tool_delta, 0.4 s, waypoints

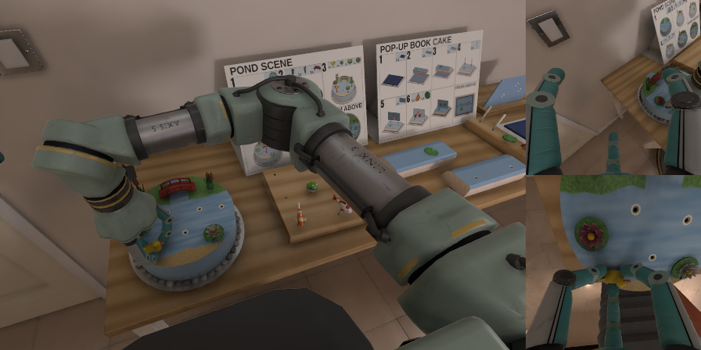R -209 450 243, 7 100 1, 97 -6 -24, 22, tips 0 -20 146, 17 10 146, -15 9 146. L -417 242 241, 19 46 87, 96 -28 -6, 142, tips 0 82 147, 71 -41 147, -71 -41 147. Base. Head -19 46. Camera 551, 0 72 69, 100 0 0

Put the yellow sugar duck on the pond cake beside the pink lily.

R500500500500500500499t500499500i501500500m499500500 L500500500 B500500500
